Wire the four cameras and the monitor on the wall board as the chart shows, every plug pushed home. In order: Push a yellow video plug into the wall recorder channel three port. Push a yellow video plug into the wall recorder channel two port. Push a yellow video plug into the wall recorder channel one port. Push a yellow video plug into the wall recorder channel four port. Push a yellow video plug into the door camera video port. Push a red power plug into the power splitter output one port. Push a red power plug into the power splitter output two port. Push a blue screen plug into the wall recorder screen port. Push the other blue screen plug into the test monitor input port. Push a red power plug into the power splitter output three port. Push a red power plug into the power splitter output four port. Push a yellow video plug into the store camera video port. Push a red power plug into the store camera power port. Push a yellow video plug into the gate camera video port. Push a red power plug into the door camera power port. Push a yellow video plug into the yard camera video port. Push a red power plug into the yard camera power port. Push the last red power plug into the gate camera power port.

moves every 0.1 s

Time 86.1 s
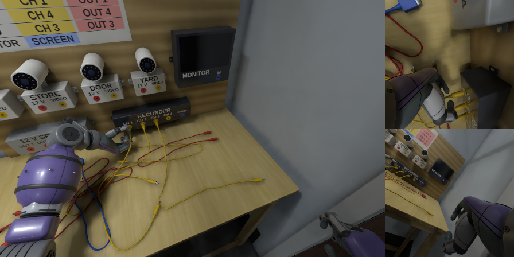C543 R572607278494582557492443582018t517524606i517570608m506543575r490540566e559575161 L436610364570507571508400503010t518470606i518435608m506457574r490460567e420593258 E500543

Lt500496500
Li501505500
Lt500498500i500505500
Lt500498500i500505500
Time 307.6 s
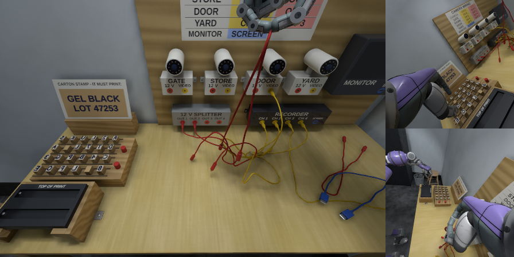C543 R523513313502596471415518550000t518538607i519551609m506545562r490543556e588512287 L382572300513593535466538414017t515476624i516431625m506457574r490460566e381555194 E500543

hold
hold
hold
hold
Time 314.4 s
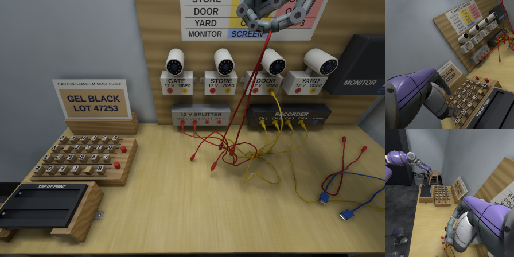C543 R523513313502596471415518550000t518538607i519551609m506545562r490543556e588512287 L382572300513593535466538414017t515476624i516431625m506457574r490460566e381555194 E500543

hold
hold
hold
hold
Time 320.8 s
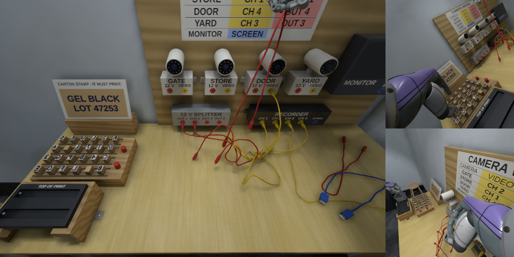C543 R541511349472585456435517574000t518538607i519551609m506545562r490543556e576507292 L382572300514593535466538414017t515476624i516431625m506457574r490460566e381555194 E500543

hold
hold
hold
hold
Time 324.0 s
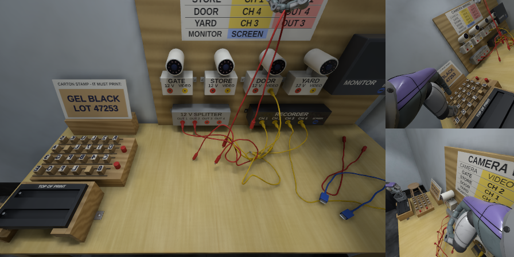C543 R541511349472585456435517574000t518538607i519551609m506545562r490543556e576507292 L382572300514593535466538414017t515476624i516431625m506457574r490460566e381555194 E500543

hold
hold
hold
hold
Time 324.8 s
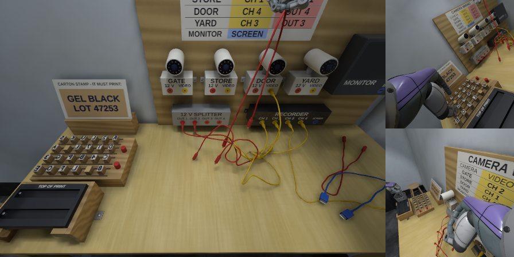C543 R541511349472585456435517574000t518538607i519551609m506545562r490543556e576507292 L382572300514593535466538414017t515476624i516431625m506457574r490460566e381555194 E500543

hold
hold
hold
hold
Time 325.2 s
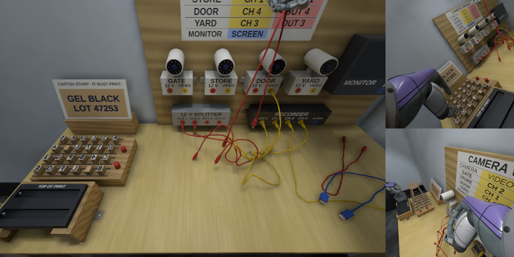C543 R541511349472585456435517574000t518538607i519551609m506545562r490543556e576507292 L382572300514593535466538414017t515476624i516431625m506457574r490460566e381555194 E500543

hold
hold
hold
hold
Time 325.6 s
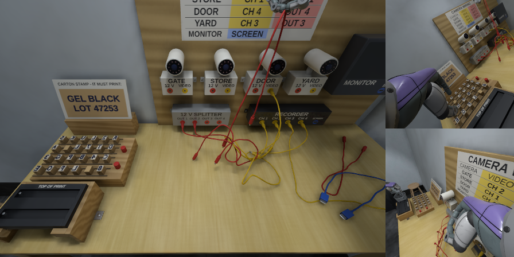C543 R541511349472585456435517574000t518538607i519551609m506545562r490543556e576507292 L382572300514593535466538414017t515476624i516431625m506457574r490460566e381555194 E500543

hold
hold
hold
hold
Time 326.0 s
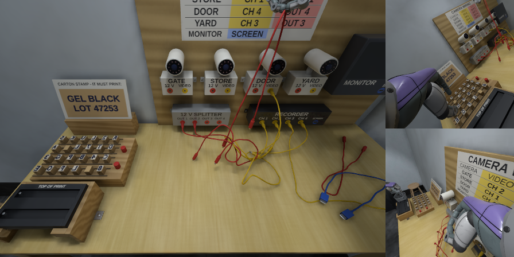C543 R541511349472585456435517574000t518538607i519551609m506545562r490543556e576507292 L382572300514593535466538414017t515476624i516431625m506457574r490460566e381555194 E500543

hold
hold
hold
hold
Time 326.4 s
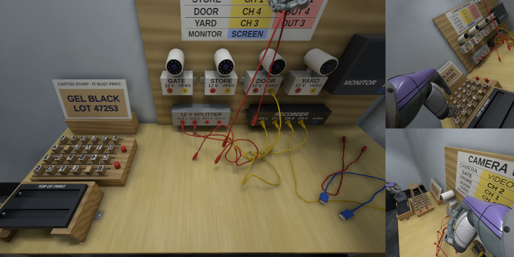C543 R541511349472585456435517574000t518538607i519551609m506545562r490543556e576507292 L382572300514593535466538414017t515476624i516431625m506457574r490460566e381555194 E500543

hold
hold
hold
hold
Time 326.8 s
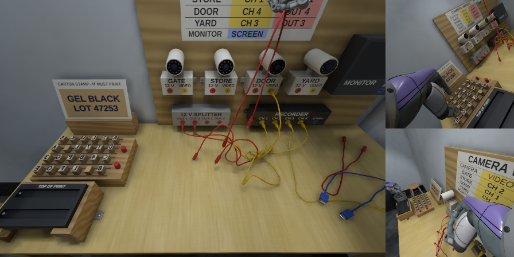C543 R541511349472585456435517574000t518538607i519551609m506545562r490543556e576507292 L382572300514593535466538414017t515476624i516431625m506457574r490460566e381555194 E500543

R498499489501498499500
R495500476502496498500e525512492
R494501465503495497500e532513487
R492501459503494497500
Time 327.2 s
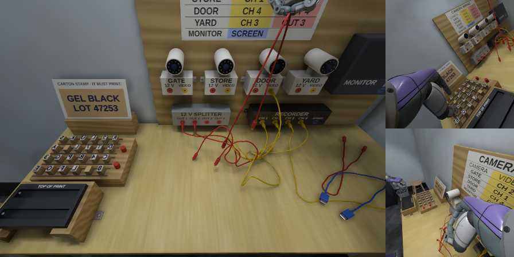C543 R540512338478588458432517571000t518538607i519551609m506545562r490543556e585511289 L382572300514593535466538414017t515476624i516431625m506457574r490460566e381555194 E500543

R491500456504493496500
R490501456504493496500
R488503457503493497500
R486505459503493497500
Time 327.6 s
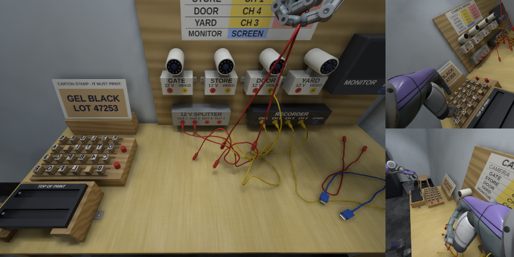C543 R535513319487592462426517565000t518538607i519551609m506545562r490543556e595515283 L382572300514593535466538414017t515476624i516431625m506457574r490460566e381555194 E500543

R481508464503493497500
R476512470503493497500e504503497
R472517475502494497500
R471519480502495498500
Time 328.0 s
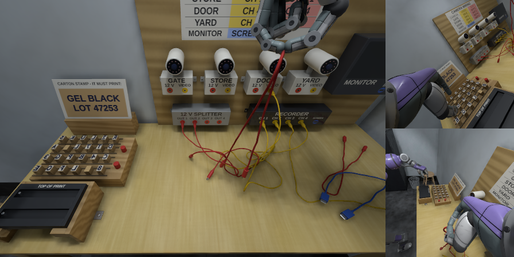C543 R525519307495594465421518559000t518538607i519551609m506545562r490543556e597517282 L382572300514593535466538414017t515476624i516431625m506457574r490460566e381554194 E500543

R470520483502495499500
R469520485502495499500
R470521485502495499500t501513492i503487490
R473521487502496499500t501511494i503489492
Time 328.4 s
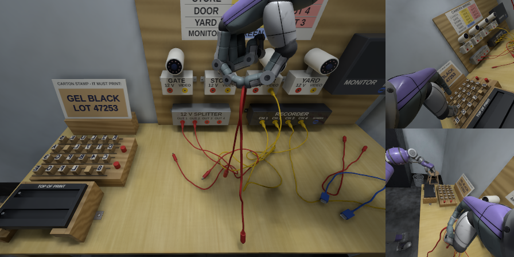C543 R514527301499595468417517554000t518538607i519551609m506545562r490543556e593520285 L382572300513593535466538414017t515476624i516431625m506457574r490460566e381554194 E500543

R476523488502497499500t501510494
R480524491501498499500t501507496i502492495
R484525493
R488526495501499500500e498510502
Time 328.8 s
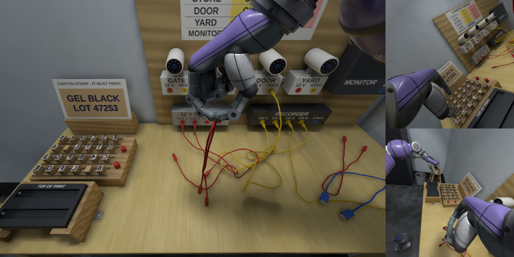C543 R504539296502595470416518551000t518538607i519551609m506545562r490543556e589524289 L382572300513593535466538414017t515476624i516431625m506457574r490460566e381554194 E500543

R491525496e501510500
R493526497e501513500
R493525497e501513500
R493525498
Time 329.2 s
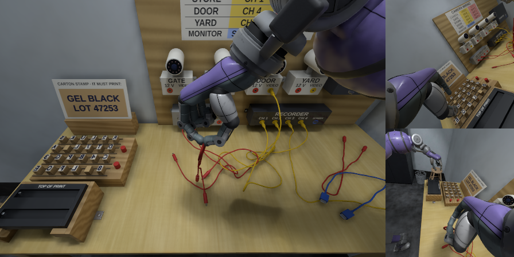C543 R501550295502596471416517551000t518538607i519551609m506545562r490543556e589529289 L382572300513593535466538414017t515476624i516431625m506457574r490460566e381555194 E500543

R494525498
R494525498
R495523498
R495520498
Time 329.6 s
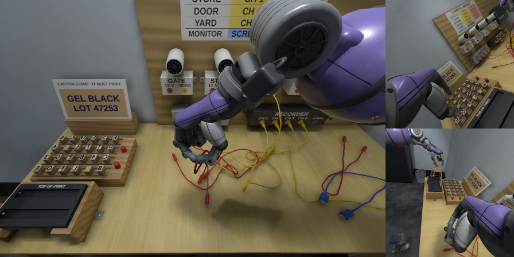C543 R498561294502596471416517551000t518538607i519551609m506545562r490543556e589535289 L382572300513593535466538414017t515476624i516431625m506457574r490460566e381555194 E500543

R497511499
hold
hold
hold
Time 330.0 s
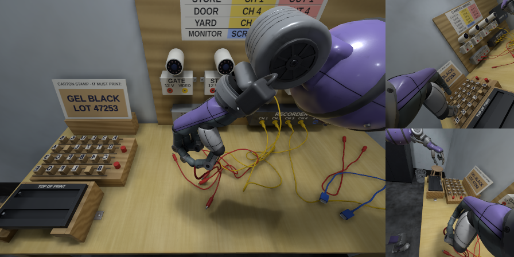C543 R498563294502596471416517551000t518538607i519551609m506545562r490543556e588537289 L382572300513593535466538414017t515476624i516431625m506457574r490460566e381555194 E500543

hold
hold
hold
hold
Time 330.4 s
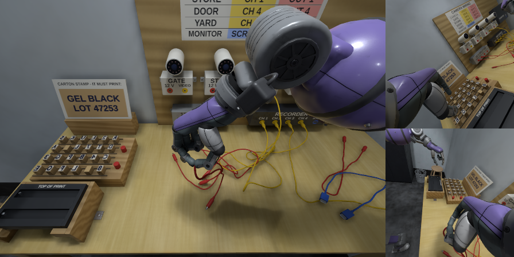C543 R498563294502596471416517551000t518538607i519551609m506545562r490543556e588537289 L382572300514593535466538414017t515476624i516431625m506457574r490460566e381555194 E500543

R511496498
R523490495
R533486493
R538486492500499500500
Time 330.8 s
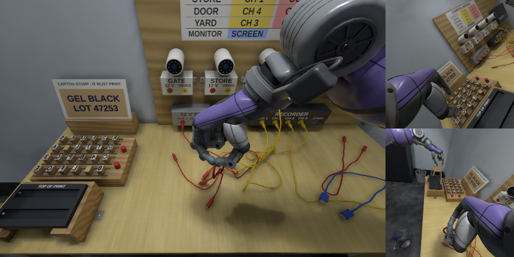C543 R509558292502596471416517551000t518538607i519551609m506545562r490543556e596535284 L382572300514593535466538414017t515476624i516431625m506457574r490460566e381555194 E500543

R541491492500498500500t501508496i502492494
R541499492501498500500t501509495i502490493e534497462
R541510494502496500500t501511494i502489492
R537521496502495500500t501507496i502492495
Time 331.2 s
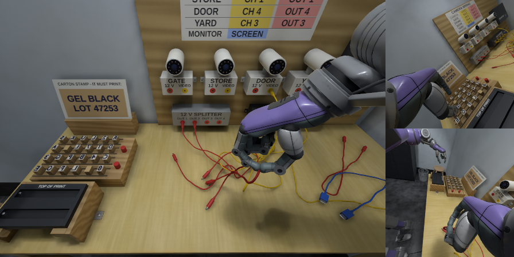C543 R527560289502596474413515547000t518538607i520551609m506545562r490543556e610535268 L382572300514593535466538414017t515476624i516431625m506457574r490460566e381555194 E500543

R534528497502494500500
R532530497503494501500
R531530497503494501500
R531531498503494500500
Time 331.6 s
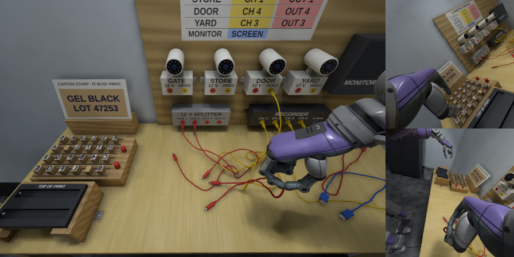C543 R541573288503597478409512540000t518538607i519551609m506545562r490543556e619536249 L382572300514593535466538414017t515476624i516431625m506457574r490460566e381555194 E500543

R531532498504495500500
R530531498504495501500t501508496i502492494
R528529499502495501500t501510495i502490493
R527529500502495501500t501508496i502492494
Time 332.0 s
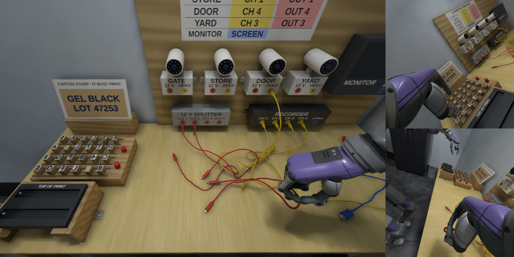C543 R552585288503598482407509534000t518538607i519551609m506545562r490543556e623533236 L382572300514593535466538414017t515476624i516431625m506457574r490460566e381555194 E500543

R524527500501495501500t501507496i502492495
R521525500500496501500t501509495i502491493
R519524500500496501500t501507496i502492495
R519524500500497502500
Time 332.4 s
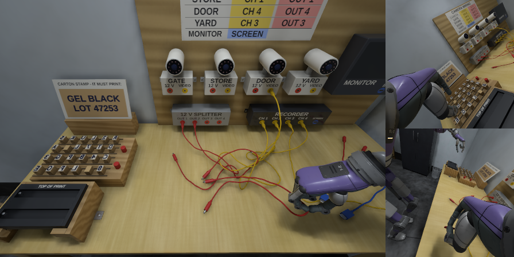C543 R562596288502598483404507528000t518538607i519551609m506545562r490543556e624532232 L382572300514593535466538414017t515476624i516431625m506457574r490460566e381555194 E500543

R518524501500497502500
R518523501499497501500
R517523501499497501500
R517523501499497502500
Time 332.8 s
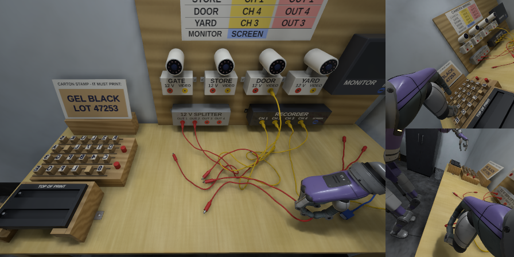C543 R570607288500598482403505524000t518538607i519551609m506545562r490543556e623533232 L382572300514593535466538414017t515476624i516431625m506457574r490460566e381555194 E500543

R517523501499496502500
R517523501500496502500
R517523501500497501500
R518523501499497501500
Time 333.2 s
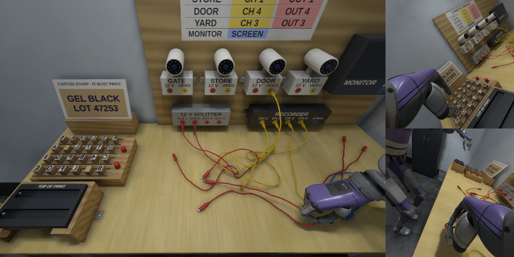C543 R577617289498598481402502519000t518538607i519551609m506545562r490543556e623537235 L382572300514593535466538414017t515476624i516431625m506457574r490460566e381555194 E500543

R515520501499497501500
R514517501499498501500
R508509500
R502503500
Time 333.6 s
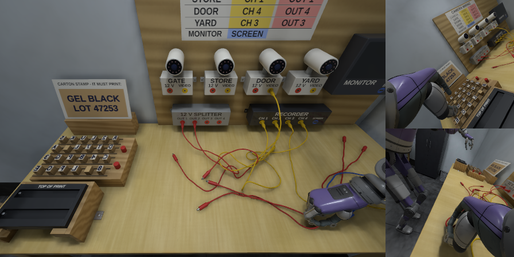C543 R583624289497598479401500516000t518538607i519551609m506545562r490543556e622541237 L382572300513593535466538414017t515476624i516431625m506457574r490460566e381555194 E500543

hold
hold
R500500500i502493495
Rt500500501i500501500m500500502r500499502
Rt498485506i497518505m500499506r500499505
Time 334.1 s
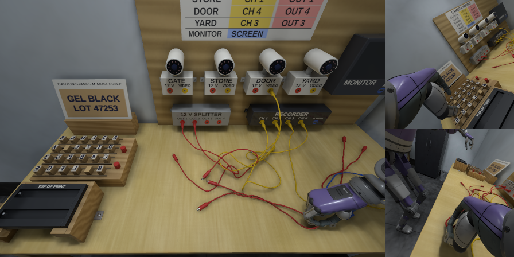C543 R582624289497598479401500516000t518538607i519551609m506545563r490543556e622541237 L382572300513593535466538414017t515476624i516431625m506457574r490460566e381555194 E500543

Rt497477507i496531506m500497508r500498509
Rt496476505i496529505m500499508r500498508
Rt498485501m500500506r500499505
Rt500493500m500501504r500500502
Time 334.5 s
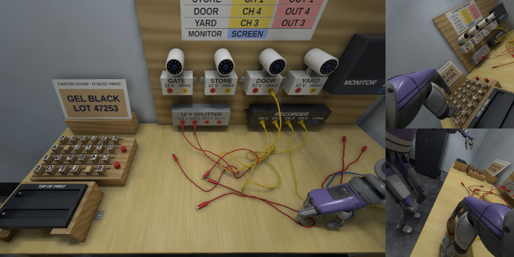C543 R582624289497598479401500516034t514513614i515582615m506543572r490540565e622541237 L382572300513593535466538414017t515476624i516431625m506457574r490460566e381555194 E500543

Rr500500501
hold
hold
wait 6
R499499500
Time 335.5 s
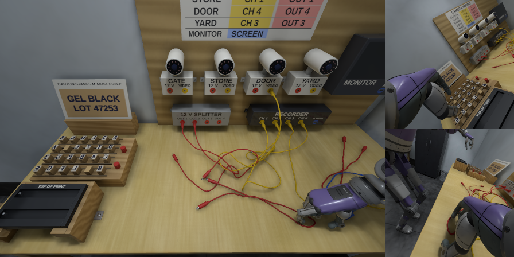C543 R582624289497598479401500516038t515511614i515583615m506544574r490540566e622541237 L382572300513593535466538414017t515476624i516431625m506457574r490460566e381555194 E500543

R493497502
R488493504
R489485504
R493477504
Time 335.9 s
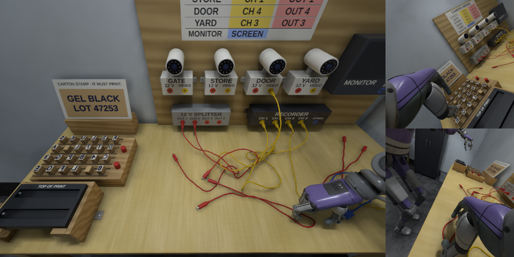C543 R578619290497598479401501516038t515511614i515583615m506544574r490540566e622540237 L382572300513593535466538414017t515476624i516431625m506457574r490460566e381555194 E500543

R497473504
R500472504
R500476503
R500482503
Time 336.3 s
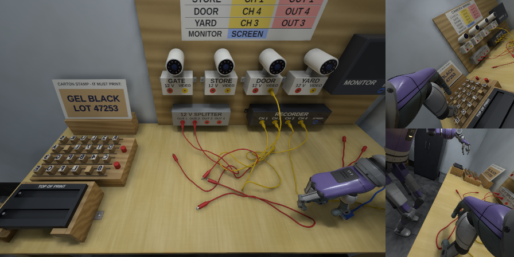C543 R578608292497598479401501516038t515511614i515583615m506544574r490540566e623537236 L382572300513593535466538414017t515476624i516431625m506457574r490460566e381555194 E500543

R500489501
R500495500
hold
hold
hold
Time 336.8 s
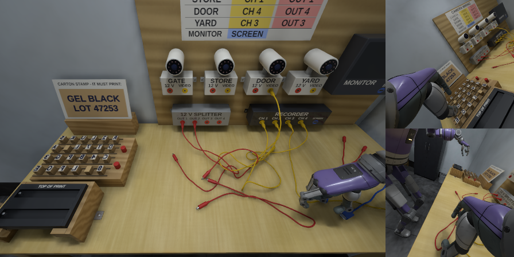C543 R578606292497598479401500516038t515511614i515583615m506544574r490540566e623536235 L382572300513593535466538414017t515476624i516431625m506457574r490460566e381555194 E500543

R500496506503505502500
R500490512506511503500
R500484517508517505500
R499480521511522506500
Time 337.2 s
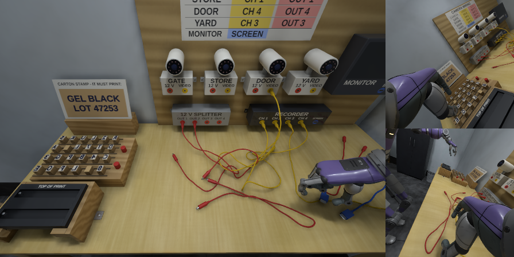C543 R577601298488599490406493534038t515511614i515583615m506544574r490540566e624533232 L382572300514593535466538414017t515476624i516431625m506457574r490460566e381555194 E500543

R499478524512525507500
R499477525513527507500e501485480
R498478525513527508500
R497477525514527508500
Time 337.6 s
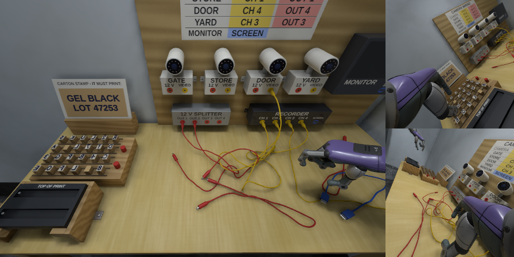C543 R576590310478596515428474565038t515511614i515583615m506544574r490540566e624526224 L382572299514593535466538414017t515476624i516431625m506457574r490460566e381554194 E500543

R498479524513526507500
R498481523511523506500
R498485518509518505500
R497489512507512503500
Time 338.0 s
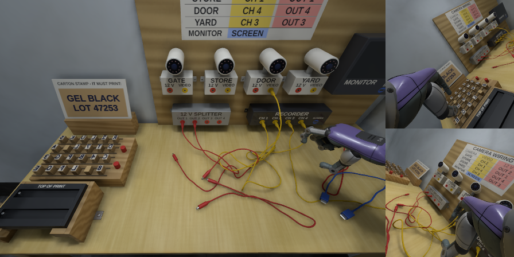C543 R575583319479591536454458578038t515511614i515583615m506544574r490540566e623521221 L382572299513593535466538414017t515476624i516431625m506457574r490460566e381554194 E500543

R498494506504506502500
hold
hold
hold
B500498500
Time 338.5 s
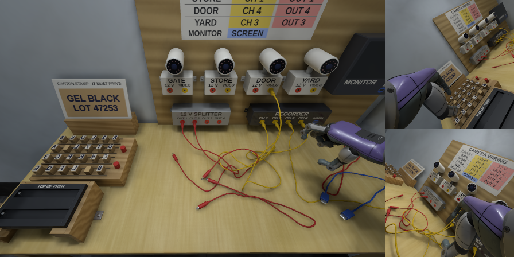C543 R575582321479590539457456579038t515511614i515583615m506544574r490540566e623518222 L382572299513593535466538414017t515476624i516431625m506457574r490460566e381554194 E500543

B500494500
B501488500
R501500500 B501481501
B501475501
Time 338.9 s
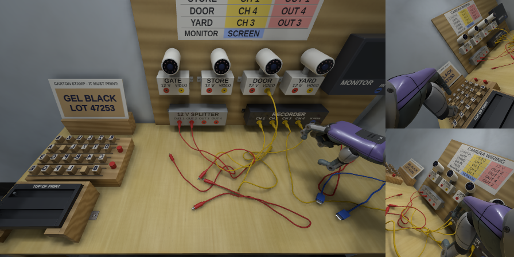C543 R575582321479590539457456579038t515511614i515583615m506544574r490540566e624518222 L382572300514593535466538414017t515476624i516431625m506457574r490460566e381554194 E500543

B501471501
B501468501
B501466501
B501466501
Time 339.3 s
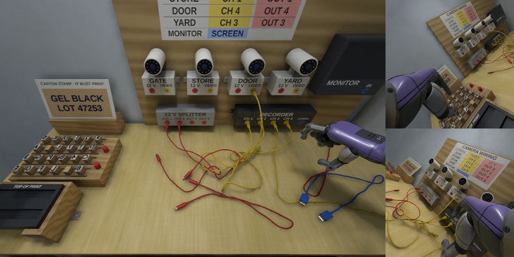C543 R575582321479590539457456579038t515511614i515583615m506544574r490540566e623518222 L382572299514593535466538414017t515476624i516431625m506457574r490460566e381554194 E500543

B502467501
B502469501
B501472501
B501477501
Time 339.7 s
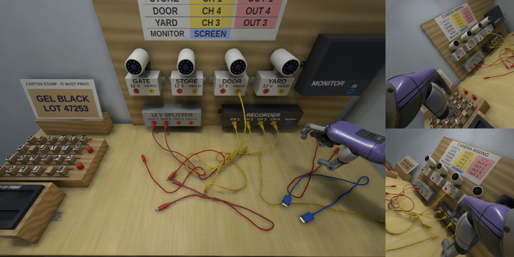C543 R575582320479590539457456579038t515511614i515583615m506544574r490540566e623518222 L381572299513593535466538414017t515476624i516431625m506457574r490460566e381554193 E500543

B501484501
B500490501
hold
hold
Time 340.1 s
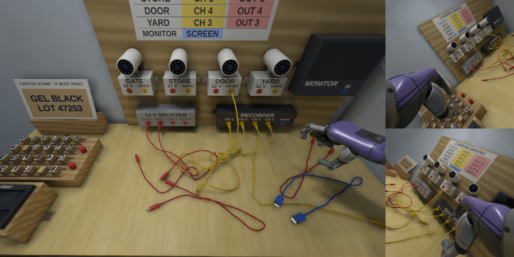C543 R575582321479590539457456579038t515511614i515583615m506544574r490540566e623518222 L381572299513593535466538414017t515476624i516431625m506457574r490460566e381554194 E500543

hold
hold
hold
hold
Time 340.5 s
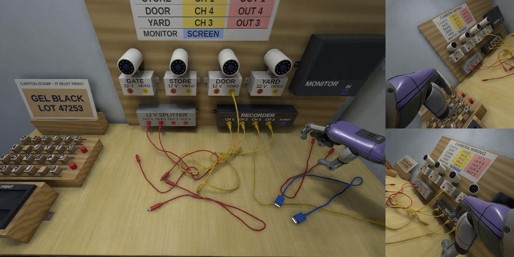C543 R575582321479590539457456579038t515511614i515583615m506544574r490540566e623518222 L382572299514593535466538414017t515476624i516431625m506457574r490460566e381554194 E500543

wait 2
Ri500501501
Rt501495505i500506506
Rt502488509i500514509
Rt499482509i500519507
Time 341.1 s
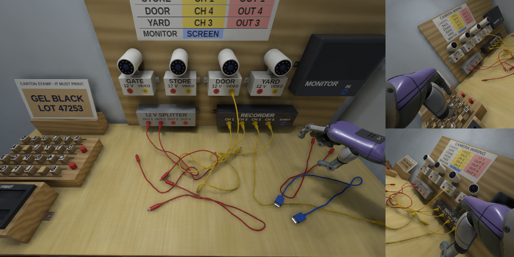C543 R575582321479590539457456579047t516505619i514591621m506544574r490540566e623518222 L382572299513593535466538414017t515476624i516431625m506457574r490460566e381554194 E500543

Rt500483505i501515503
Rt502489501
Rt500495499
hold
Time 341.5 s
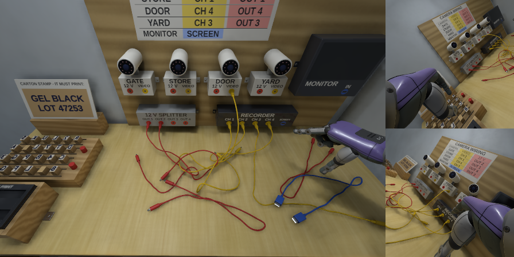C543 R575582321479590539457456579071t517488623i515605624m506544574r490540566e623518222 L382572299513593535466538414017t515476624i516431625m506457574r490460566e381554194 E500543

hold
hold
R500502504495499503500t500508502i500498501
R500504509490498506500t500513502i500492501
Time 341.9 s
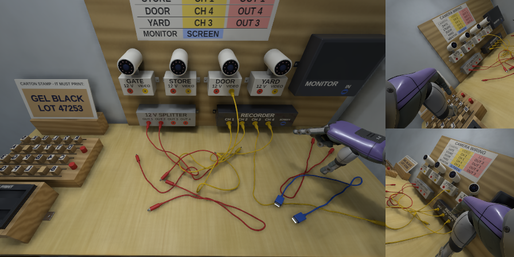C543 R575582321477590536457457580070t515489623i515604624m506544574r490540566e623519223 L382572300514593535466538414017t515476624i516431625m506457574r490460566e381554194 E500543

R500507515485496510500t500517501i500488501
R500509519480495513500i500487500
R500510522478494514500t500510500i500489500
R501512521477494514500t500511500i500488500
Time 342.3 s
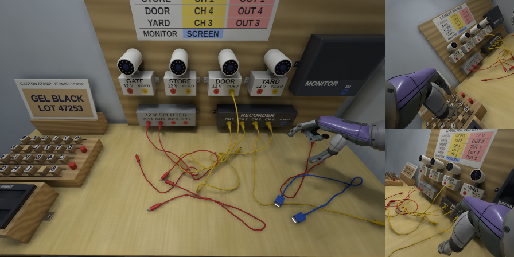C543 R574586328459591508457473586045t515506624i515588625m506544574r490540566e623535234 L382572299513593535466538414017t515476624i516431625m506457574r490460566e381554194 E500543

R500516517476492514500t500514500i500488500
R498521510477490512500t500512500i500488500
R496530493481485507500t500509500i500489500
R495539476487480503500t500500499i500497500
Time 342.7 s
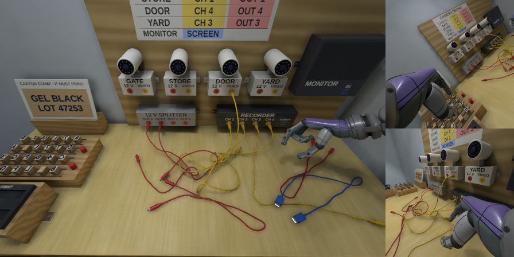C543 R572595330446579471446494584023t515521625i515574626m506544574r490540566e616551251 L382572299513593535466538414017t515476624i516431625m506457574r490460566e381554193 E500543

R495541466492479501500t500509498i501489498m500500498r500500498
R495538466496481499500t500502500i500497500m499500500r501500500e495510502
R497530478499489498500r500500501
R499522491500496499500t500504499i500495499m500499500r499500500
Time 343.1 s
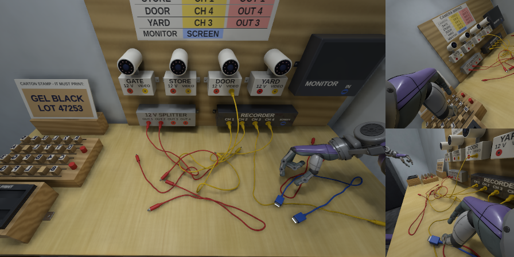C543 R571610316456577453426500568017t515524624i516568625m506544574r491540566e613557254 L382572299513593535466538414017t515476624i516431625m506457574r490460566e381554194 E500543

R500513498t500500501i500501500m500500501r499500500
R500505500
Rt500498501i499504501
Rt500499500
